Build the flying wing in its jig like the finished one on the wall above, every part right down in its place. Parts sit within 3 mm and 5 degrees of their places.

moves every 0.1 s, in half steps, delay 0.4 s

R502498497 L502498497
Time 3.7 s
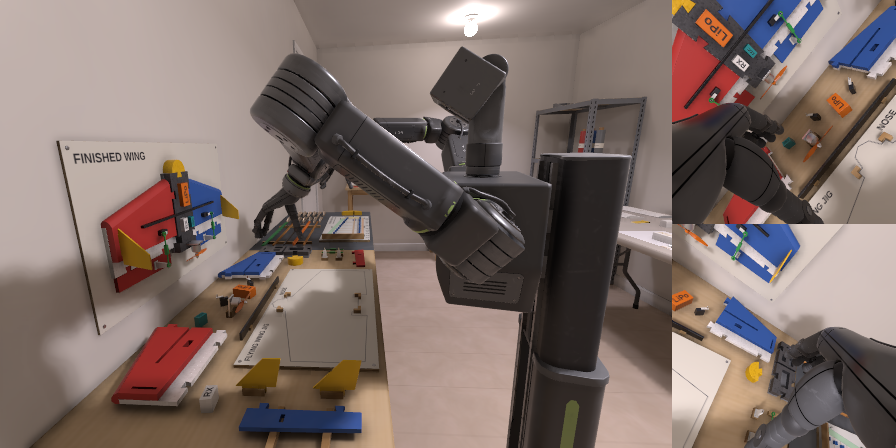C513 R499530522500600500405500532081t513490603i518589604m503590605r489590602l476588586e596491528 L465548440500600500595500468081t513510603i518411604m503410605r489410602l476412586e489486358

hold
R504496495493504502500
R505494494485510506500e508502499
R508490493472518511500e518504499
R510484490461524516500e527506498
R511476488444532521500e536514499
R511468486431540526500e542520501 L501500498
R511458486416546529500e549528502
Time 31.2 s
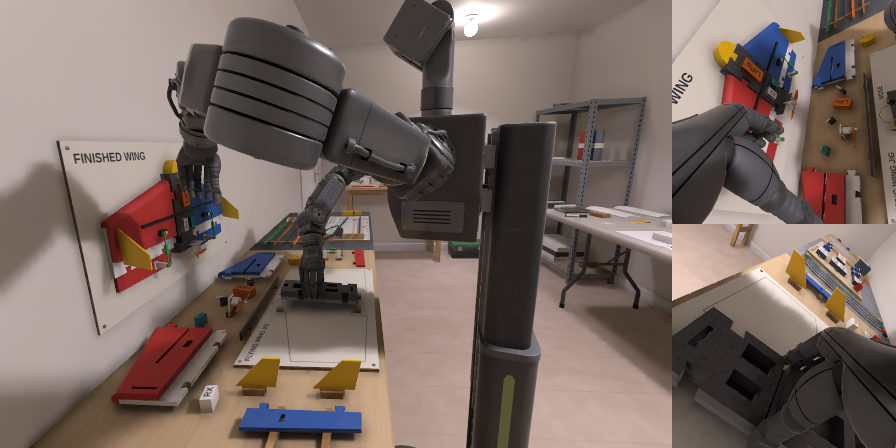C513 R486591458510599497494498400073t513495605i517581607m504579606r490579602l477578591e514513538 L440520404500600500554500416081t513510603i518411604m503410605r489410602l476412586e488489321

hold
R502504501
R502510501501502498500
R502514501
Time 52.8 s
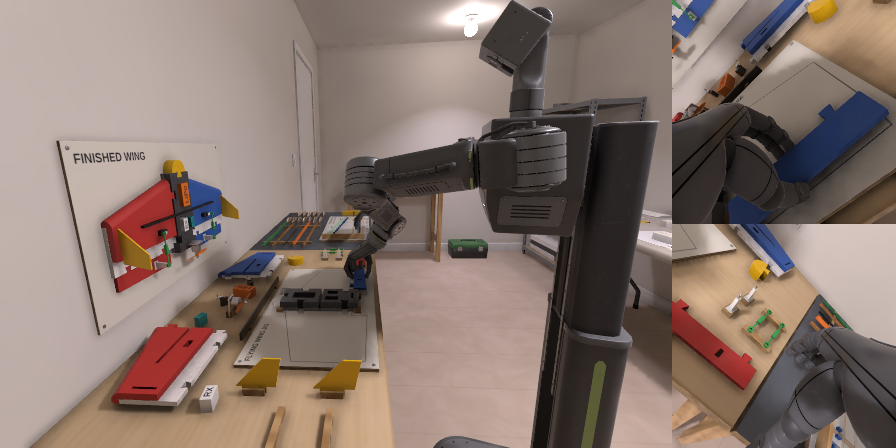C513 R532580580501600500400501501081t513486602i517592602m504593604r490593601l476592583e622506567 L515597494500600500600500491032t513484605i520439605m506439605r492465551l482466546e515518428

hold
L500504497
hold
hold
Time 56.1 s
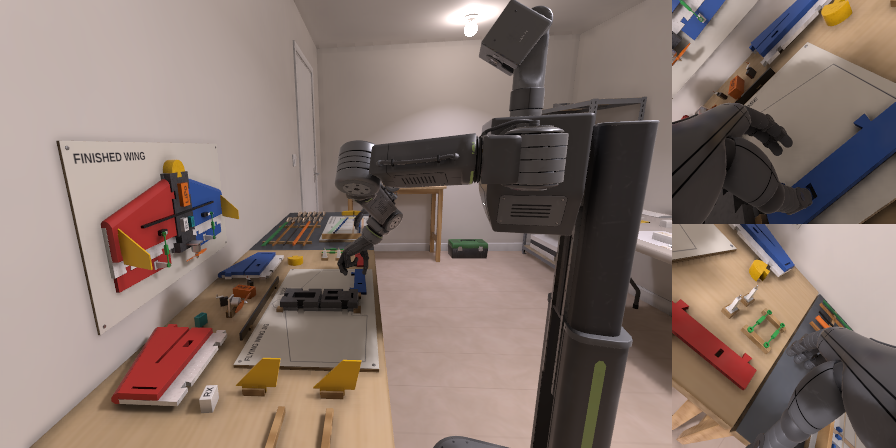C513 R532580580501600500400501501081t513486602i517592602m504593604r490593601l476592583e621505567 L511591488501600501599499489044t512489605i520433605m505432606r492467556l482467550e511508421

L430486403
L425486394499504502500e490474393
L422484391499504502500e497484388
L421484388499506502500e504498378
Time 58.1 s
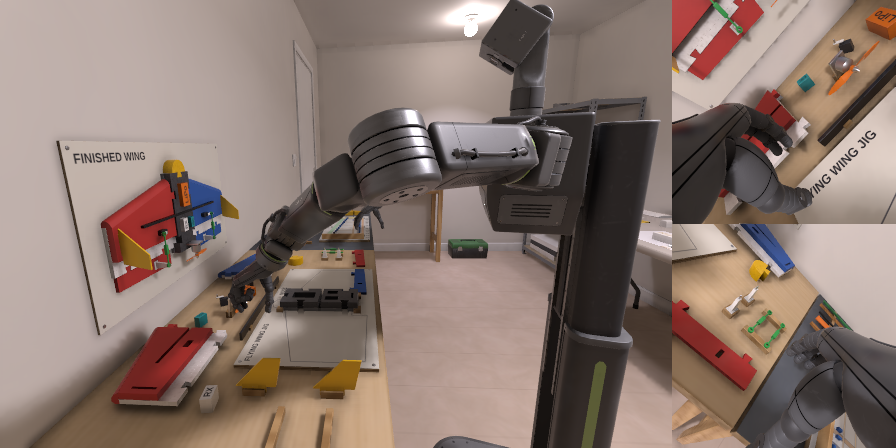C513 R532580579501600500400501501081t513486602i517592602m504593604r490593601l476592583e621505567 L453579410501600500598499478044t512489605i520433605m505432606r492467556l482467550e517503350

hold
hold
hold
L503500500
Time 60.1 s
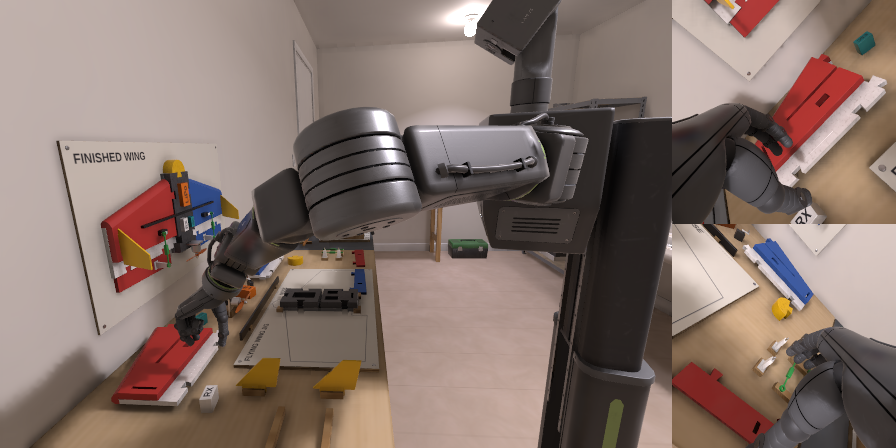C513 R519579554501600501400501501081t513486602i517592602m504593604r490593601l476592583e609506543 L440580383501600500598499479044t512489605i520433605m505432606r492467556l482467550e506504324

hold
hold
hold
hold
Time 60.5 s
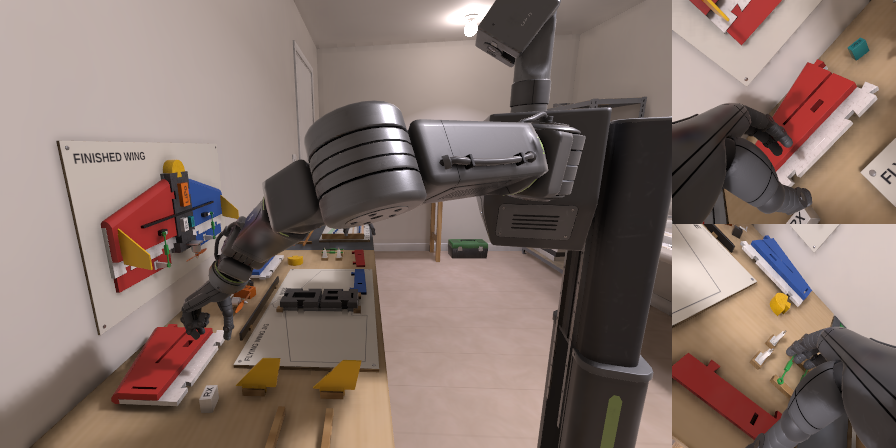C513 R520580556501600500400501501081t513486602i517592602m504593604r490593601l476592583e610506543 L441579385500600499598500479044t512489605i520433605m505432606r492467556l482467550e506504325

hold
hold
hold
hold
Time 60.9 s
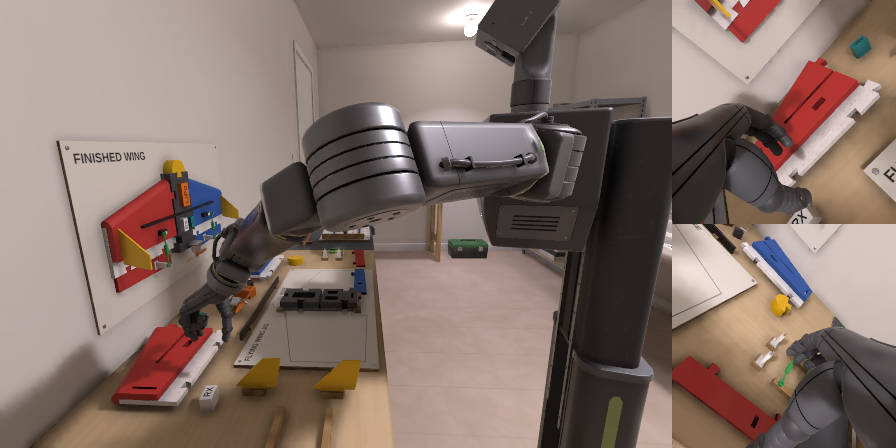C513 R520580555501600500400501501081t513486602i517592602m504593604r490593601l476592583e610506543 L440579385500600500598500479044t512489605i520433605m505432606r492466556l482467550e506504325

Ri501499501m500499500r500489502l499500500
Rt500502501i502498502m501498501r500460495l502477507
Rt500503501i502497502m502497501r502443472l505450497
Rr502454455l506444474
Rt500502501i501498501m501498501r502479461l504464463
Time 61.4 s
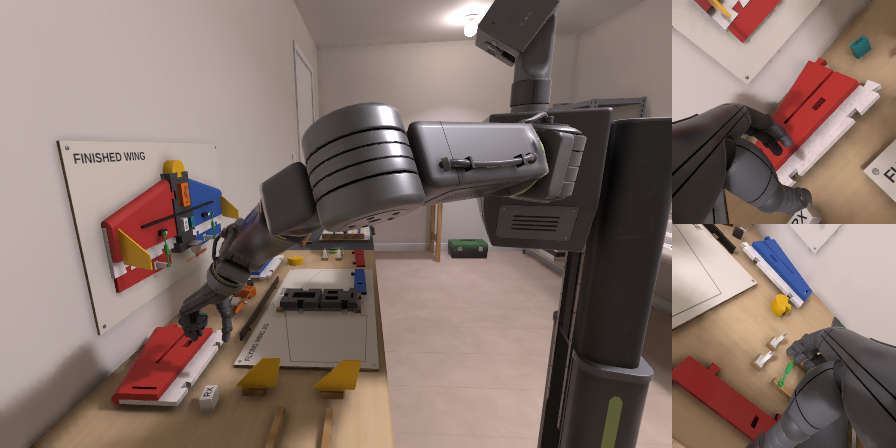C513 R520580555501600500400501501081t513486602i517592602m504593604r490593601l476592583e610506543 L440579385500600500598500479044t512489605i520433605m505432606r492467556l482467550e506504325

Rl502488470
Rl500500487
Rt500504501i500499500m500498500r500500497l501500494
R501510498t500512501i500494501m500493500
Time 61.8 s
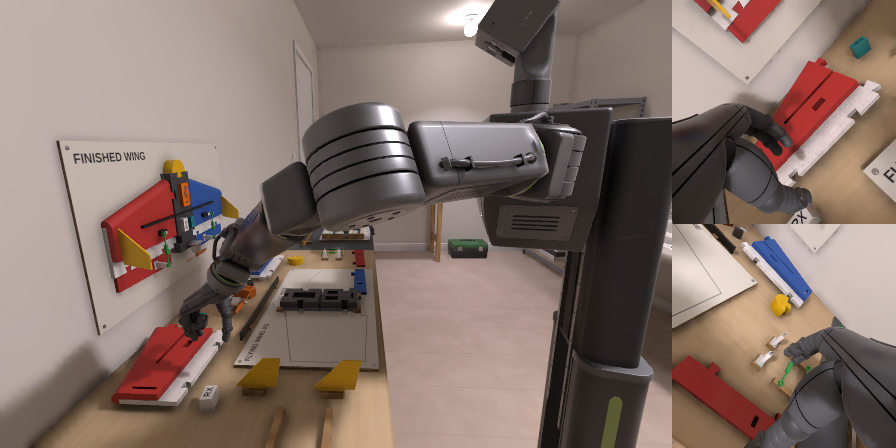C513 R520580555501600500400501501081t513489602i519590604m505590605r491537577l480544582e610506543 L440579385500600500598500479044t512489605i520433605m505432606r492467556l482467550e506504325

R501528498t500516501i500488501m500488500r500500499
R501550498t500514500i500486500m500488500
R501566498t500506500i500488500m500488500
R502566501t500506500i500495500m500495500
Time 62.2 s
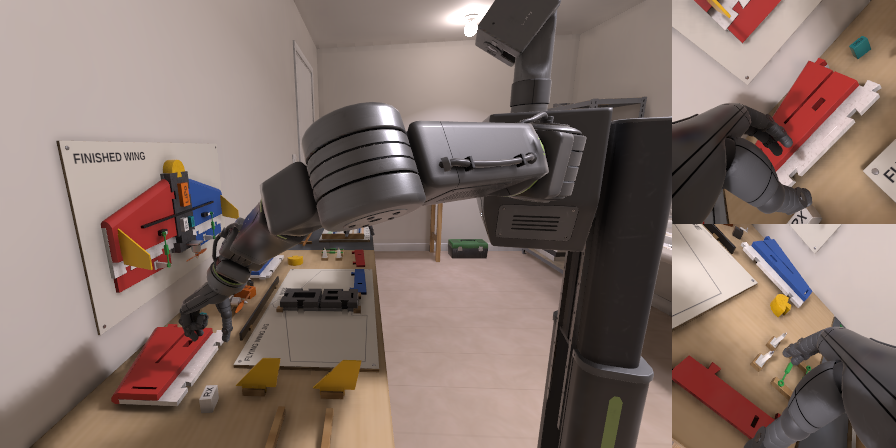C513 R520580555501600500400501501081t513490603i520589604m505589605r491534557l482533552e610506543 L440579385500600500598500479044t512489605i520433605m505432606r492467556l482467550e506504325

R503558500500500503500i500495500m500495500
R503538500t500504500i500498500m500499500
Rt500507500i500496500m500497500r500500498l500501498
Rt499500500i500499500m500497500r501500500l500501500
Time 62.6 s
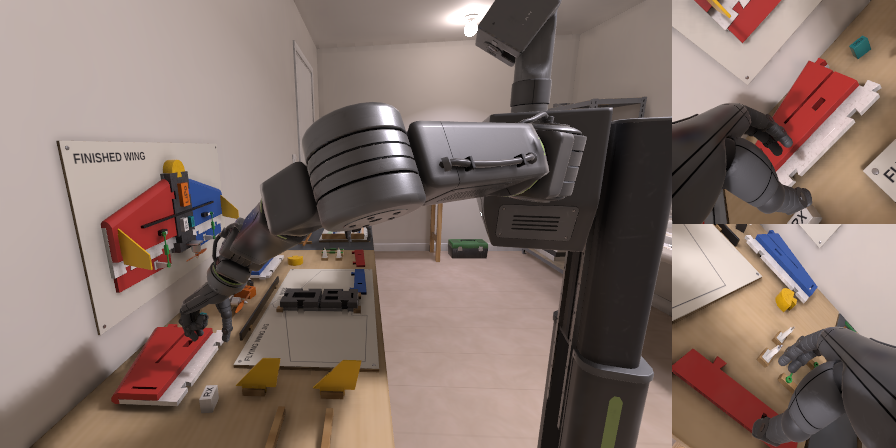C513 R520586555501600500400501501056t513506604i520574605m505576605r491534555l482532550e607507543 L440579385500600500598500479044t512489605i520433605m505432606r492467556l482467550e506504325

Rr500500501
Rt500497500r500500501l500500501
hold
R501502498
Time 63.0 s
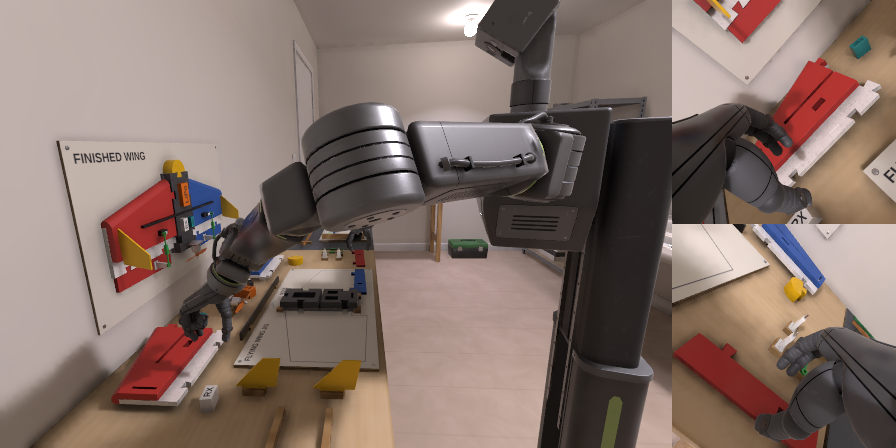C513 R520594556500600500400500501048t513510604i520570605m505572605r492534555l482533550e604510543 L440579385500600500598500479044t512489605i520433605m505432606r492467556l482467550e506504325

R501510498
R501520498498500499500
R503528500
R503532500
R503530500
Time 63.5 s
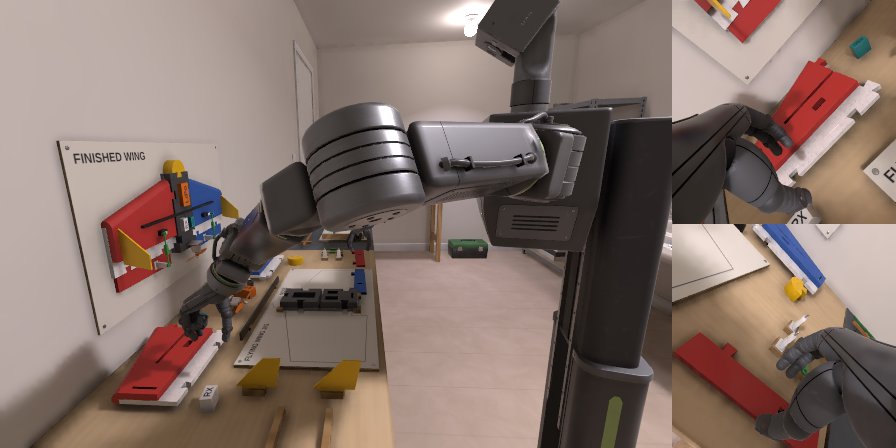C513 R520595556500600500400500501047t513509604i520569605m505569605r492534556l482533550e604510543 L440579385500600500598500479044t512489605i520433605m505432606r492467556l482467550e506504325

R503524500
R501514498
hold
hold
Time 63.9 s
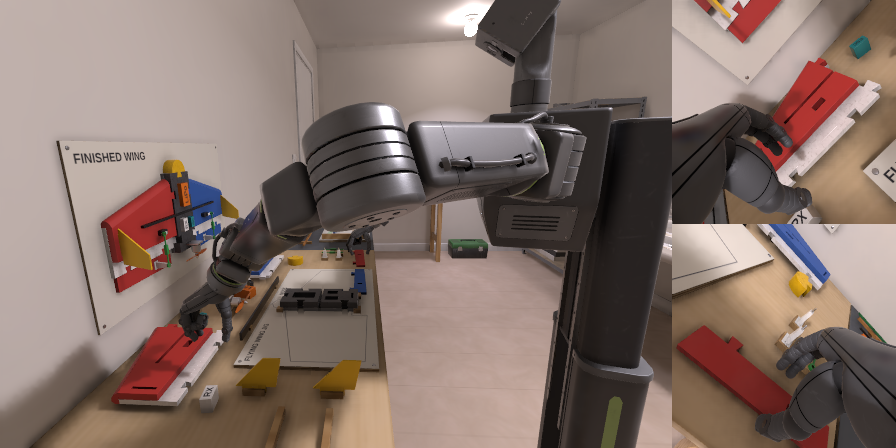C513 R520599556500600499400500501047t513509604i520569605m505569605r492534556l482533550e602512543 L440579385500600500598500479044t512489605i520433605m505432606r492467556l482467550e506504325

hold
Rt500504500i500496500m500496500
Rt500505500i500495500m500495500
Rt500505500i500495500
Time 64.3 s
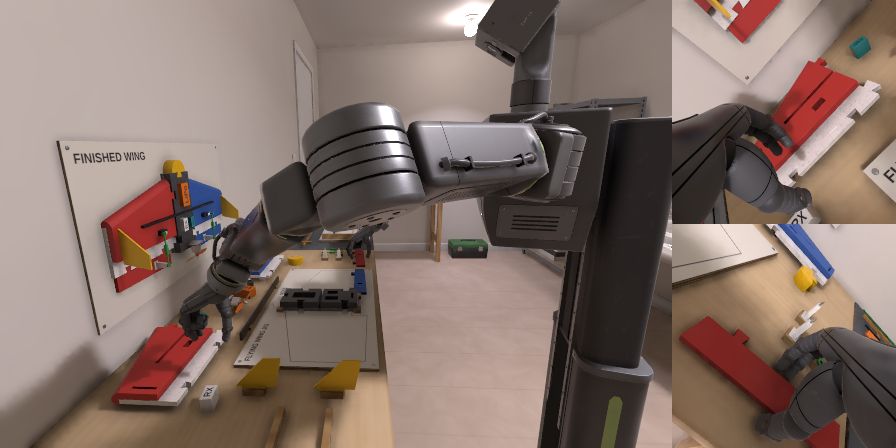C513 R520602556500600499400500501047t513509604i520569605m505569605r492534556l482533550e600513543 L440579385500600500598500479044t512489605i520433605m505432606r492467556l482467550e506504325

Rt500504500i500495500m500495500
Rt500504500i500495500m500495500
Rt500504500i500495500
Rt500504500i500495500m500495500
Rt500499500i500495500m500495500
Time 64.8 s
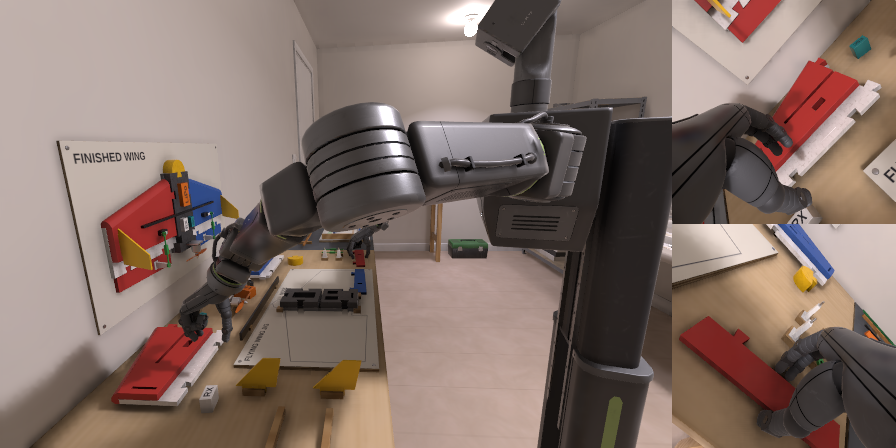C513 R520602556500600499400500501039t513513604i520565605m505565605r492534556l482533550e600513543 L440579385500600500598500479044t512489605i520433605m505432606r492467556l482467550e506504325

Rt500502500i500499500m500499500
Rt500506499i500499499r500500498l500500499
Rl500500498
Rt500507499i500498500m500499500r500500497
Rl500500498
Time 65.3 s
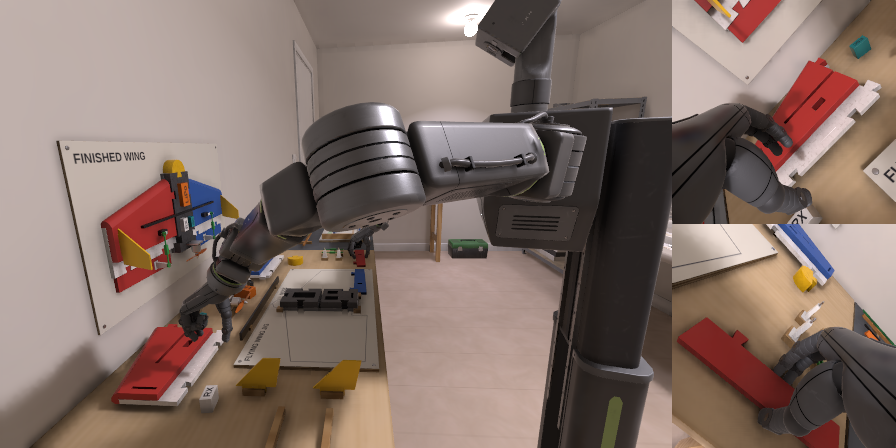C513 R520602556500600499400500501033t513514605i520560606m505560605r492534556l482533550e600513543 L440579385500600500598500479044t512489605i520433605m505432606r492467556l482467550e506504325

hold
hold
R501486498m500498499r500501499l501500499
R501470498
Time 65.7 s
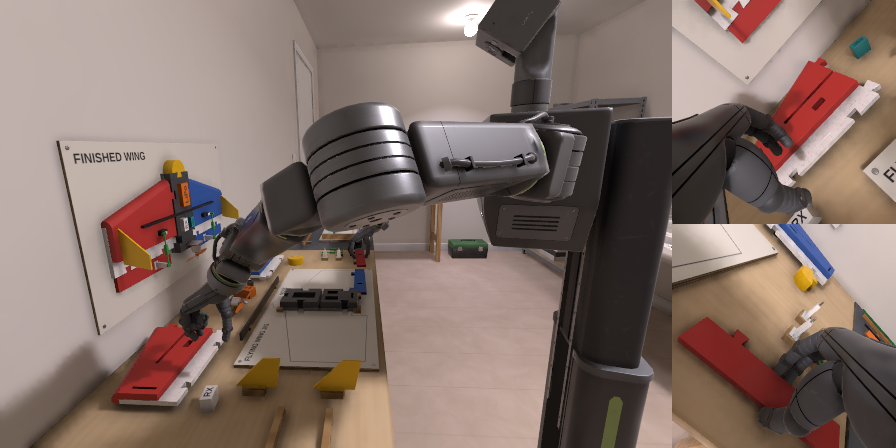C513 R520602556500600499400500501032t513516604i520560605m505560605r492534553l482533548e600513543 L441579385500600500598500479044t512489605i520433605m505432606r492467556l482467550e506504325

R500446493
R500430483
R500430460
R497440438e528486499
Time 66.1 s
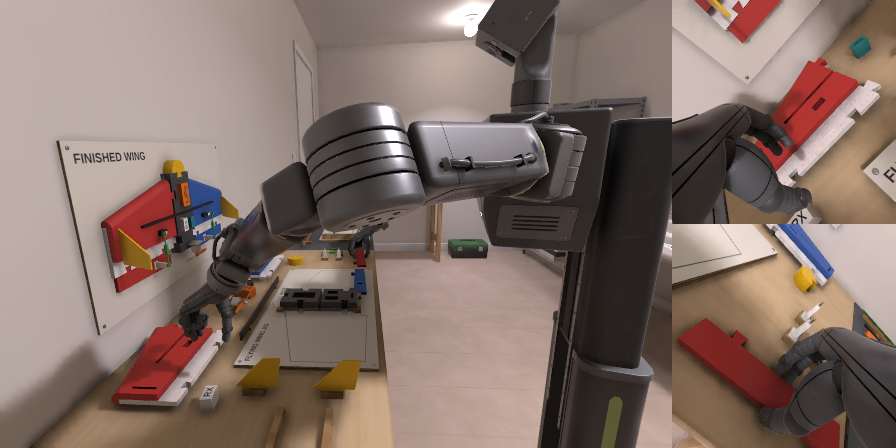C513 R520601556500600499400500501032t513516604i520560606m505561605r492534552l482533547e601513543 L440579385500600500598500479044t512489605i520433605m505432606r492467556l482467550e506504325

R494456418500502500500
R492470407
R493482402
R492488397500502500500
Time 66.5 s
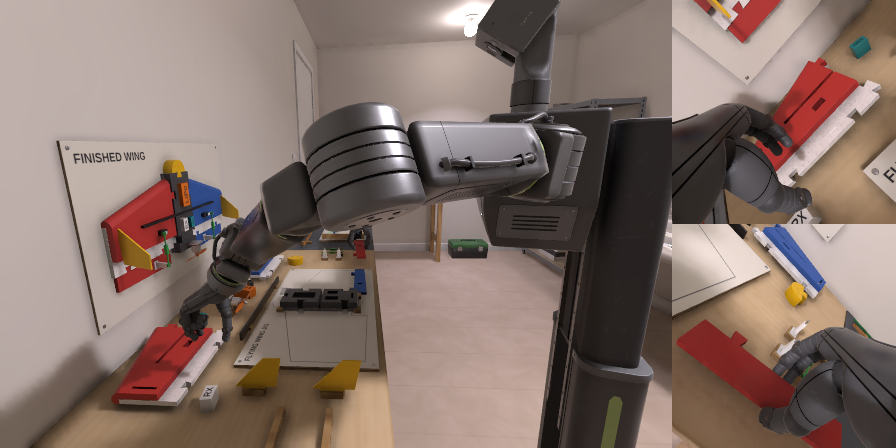C513 R520591552500600499400500501032t513516604i520560606m505561605r492534552l482533547e605509543 L441579385500600500598500479044t512489605i520433605m505432606r492467556l482467550e506504325

R493494390
R492496381500502500500
R491496376t502505500i499497499r500500499
R490494373499502502500e448506499
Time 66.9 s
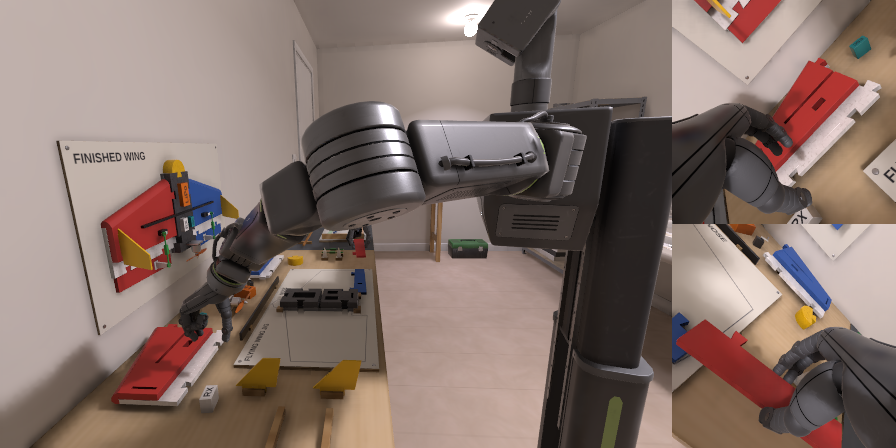C513 R518586538500600500400500502032t513516604i520560606m505561605r492534552l482533547e608508543 L440579385500600500598500479044t512489605i520433605m505432606r492467556l482467550e506504325

R490496373499502502500
R492496374
R492496374500502500500
R493496372t499505499m500498500
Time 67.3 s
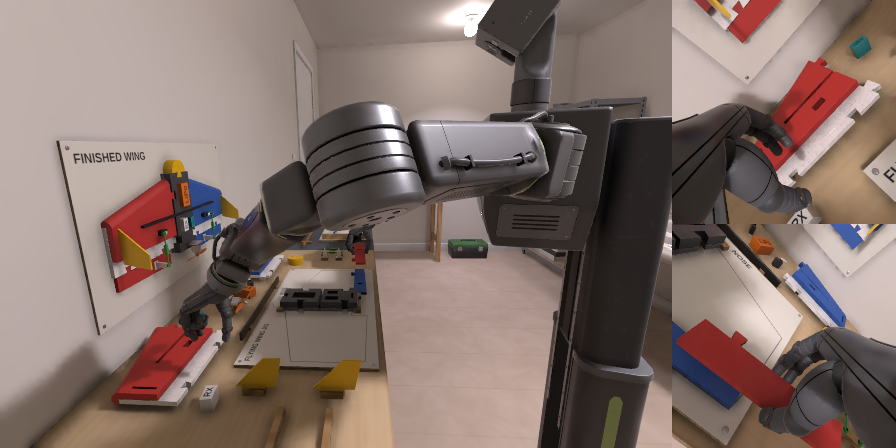C513 R517586518501600500400501503032t513516605i520560606m505561605r492534551l482533547e604510543 L440579385500600500598500479044t512489605i520433605m505432606r492467556l482467550e506504325

R492496371499502502500e405524476
R492496371499502502500e398524469
R492496374e391524456
R492496374500502500500e385520446
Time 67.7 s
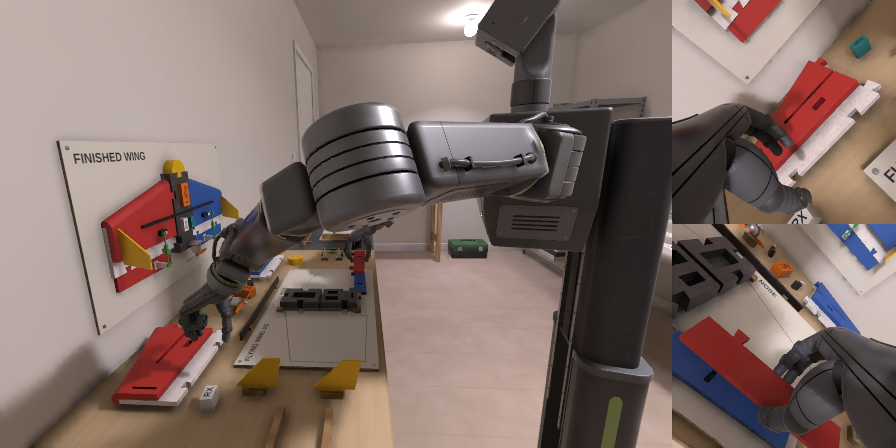C513 R515585497500600500400500504032t514516605i520560605m505560605r492534551l482533547e594512542 L440579385500600500598500479044t512489605i520433605m505432606r492467556l482467550e506504325

R492496374500502500500e385522436
R493496372e387520428
R493496372499502502500e382502411
R493496372499502502500e378478399
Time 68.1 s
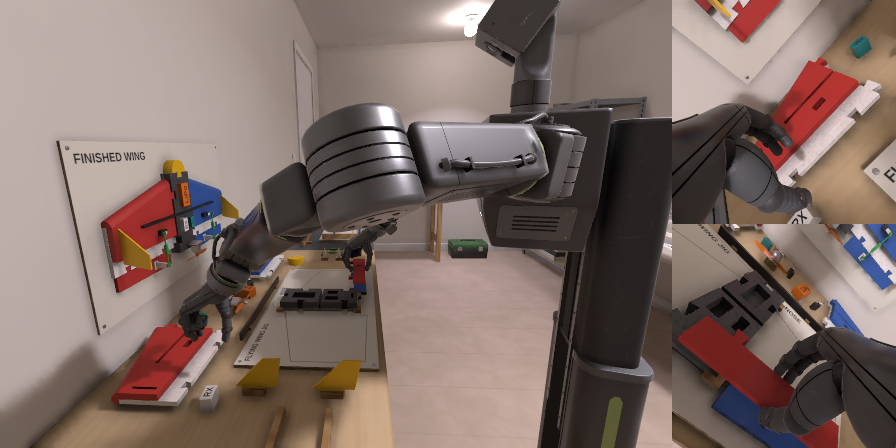C513 R513585476500600500400500506032t513516605i520560605m505560605r492534551l482533547e577516537 L440579385500600500598500479044t512489605i520433605m505432606r492467556l482467550e506504325

R494496375e380460383
R493498380500502500500e388444369
R493502382500502500500e405450366
R492508387e424462365
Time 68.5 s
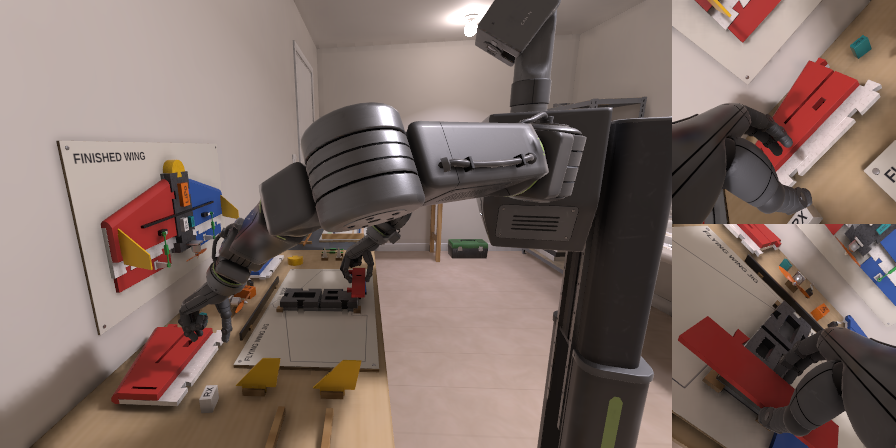C513 R512584455500600500400500507032t513516605i520560605m505560605r492534551l482533547e558519526 L440579385500600500598500479044t512489605i520433605m505432606r492467556l482467550e506504325

R495520396500502500500e444490378
R496532409e462518397
R499550432e478538423
R499558454e493560450
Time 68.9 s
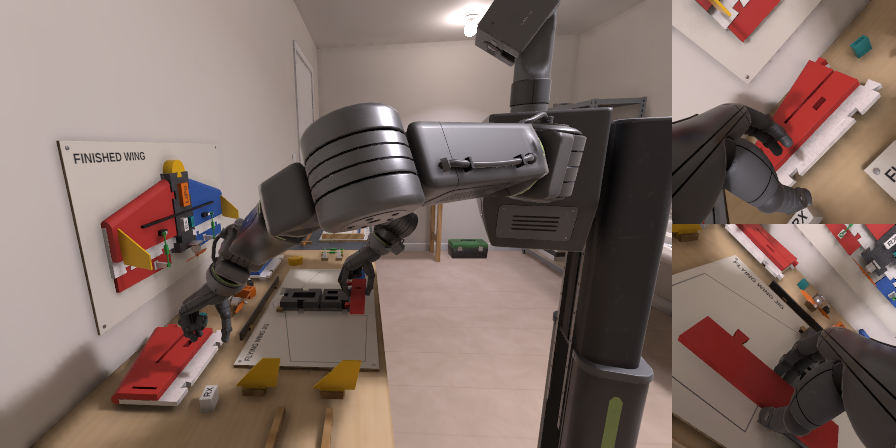C513 R510585435500600500400500508032t513516605i520560605m505560605r492534551l482533547e539511505 L440579384500600500598500479044t512489605i520433605m505432606r492467556l482467550e506504325

R501554476499500502500
R503542490
R504526498
hold
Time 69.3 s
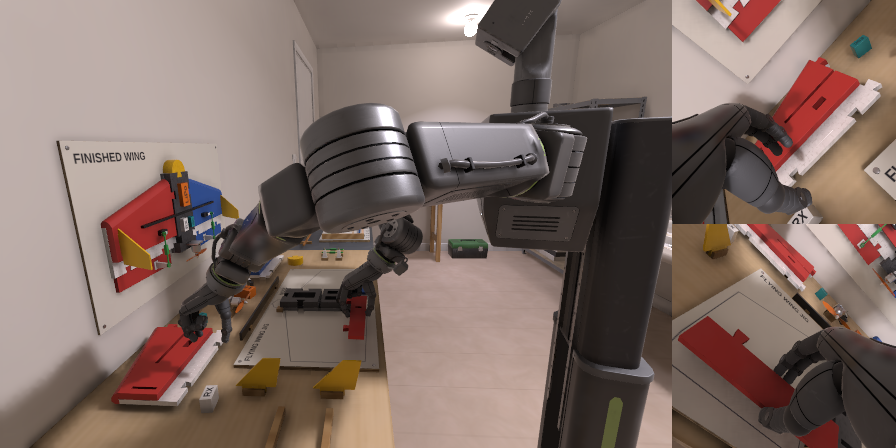C513 R509591420500600501400500509032t513516605i520560605m505560605r492534551l482533547e531512487 L440579384500600500598500479044t512489605i520433605m505432606r492467556l482467550e506504325

hold
hold
hold
hold
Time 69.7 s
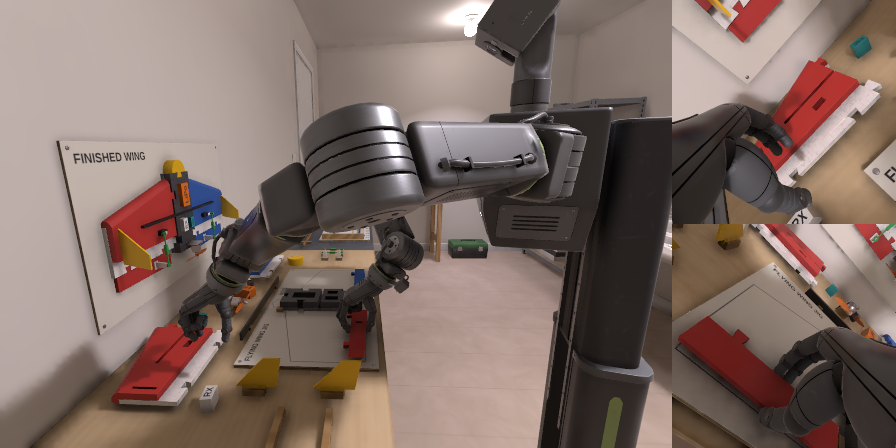C513 R509598418500600500400500509032t513516605i520560605m505560605r492534551l482533547e531519484 L440579384500600500598500479044t512489605i520433605m505432606r492467556l482467550e506504325

hold
R502498504
hold
R502498504
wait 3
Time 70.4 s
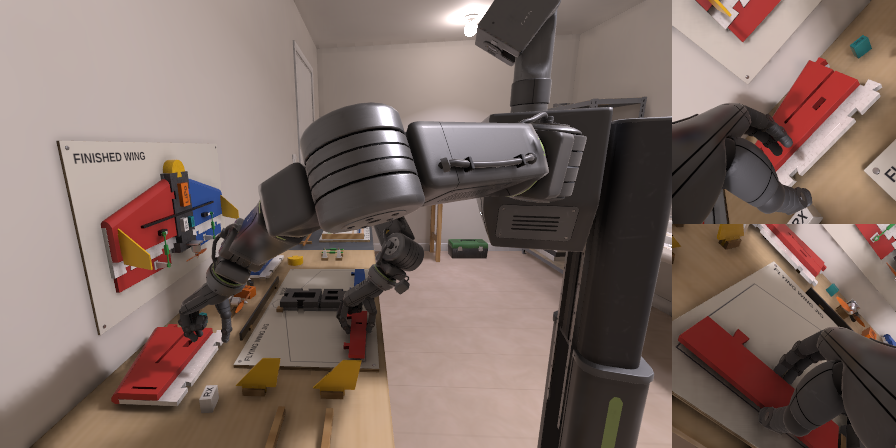C513 R509598418499600500400499509032t513516605i520560605m505560605r492534551l482533547e532520484 L440579384500600500598500479044t512489605i520433605m505432606r492467556l482467550e506504325

R503500502503500500500
R503502502503498500500
R503506502503498500500
R503510502
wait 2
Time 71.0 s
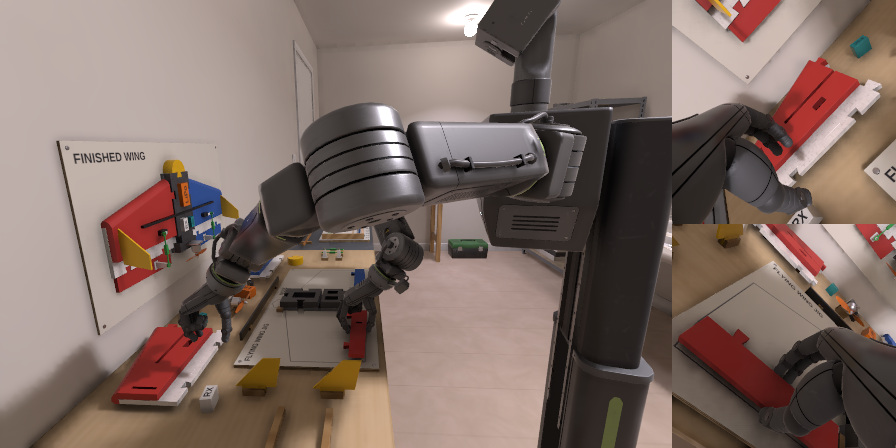C513 R509598419500600501400500509032t513516605i520560605m505560605r492534551l482533547e532520484 L440579384500600500598500479044t512489605i520433605m505432606r492467556l482467550e506504325

hold
hold
Rt500503500i500499500m500499500
Rt500501500i500499500m500499500
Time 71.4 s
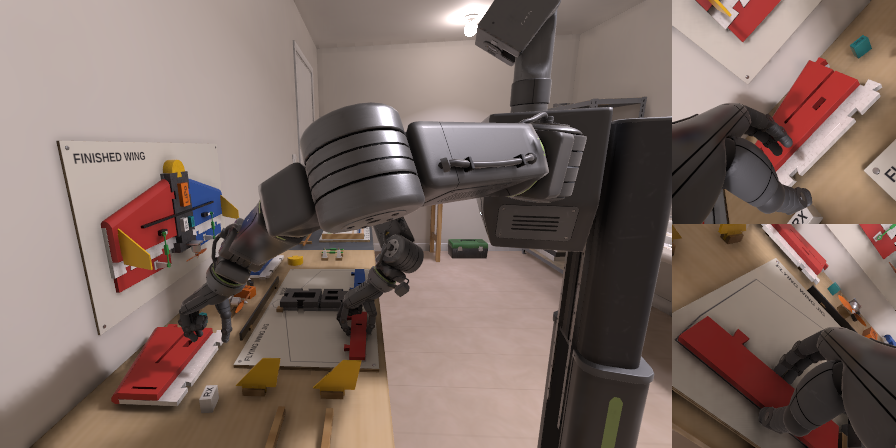C513 R509599419500600502400500508032t513516605i520560605m505560605r492534551l482533547e532521484 L440579384500600500598500479044t512489605i520433605m505432606r492466556l482467550e506504325

Rt500499500i500501500m500501500
Rt500498500i500502500m500502500
Rt500498500i500503500m500503500
Rt500497500i500503500m500503500
Ri500505500m500505500r500500502l500500501
hold
Rr500500503
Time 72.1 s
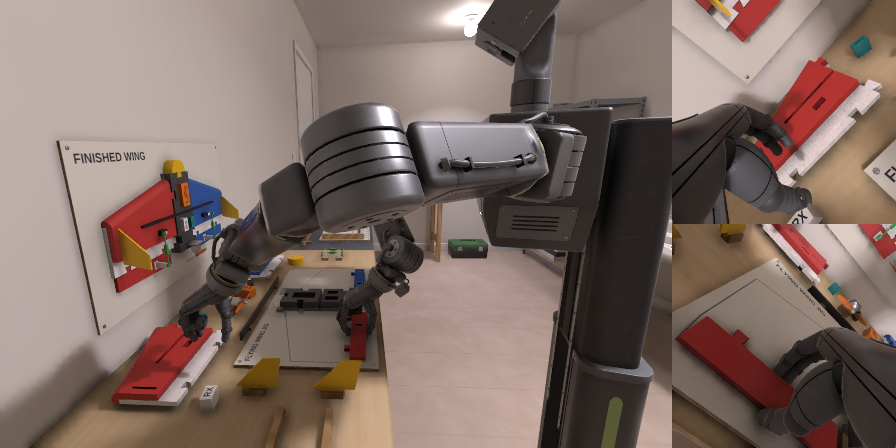C513 R509599419500600502400500508035t513514605i520562605m505562605r492534551l482533547e532521484 L440579384500600500598500479044t512489605i520433605m505432606r492467556l482467550e506504325

Rl500500501
Rl500500501
Rr500500502l500500501
Rl500500501
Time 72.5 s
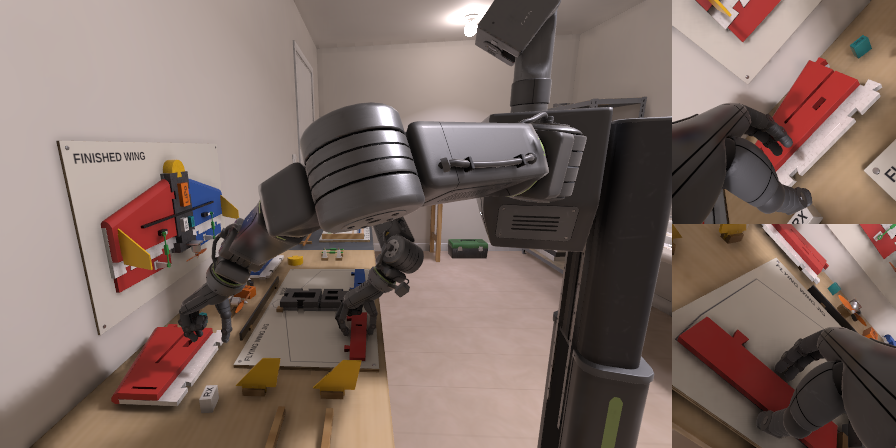C513 R509599419500600502400500508042t513512605i520566605m505566606r492534552l482533547e532521484 L440579384500600500598500479044t512489605i520433605m505432606r492467556l482467550e506504325

Rl500500501
Rl500500501
hold
R503496500
R503482500
R502466504
R496454522500502500500
R489450542500504500500e504456541
R484456561500506500500
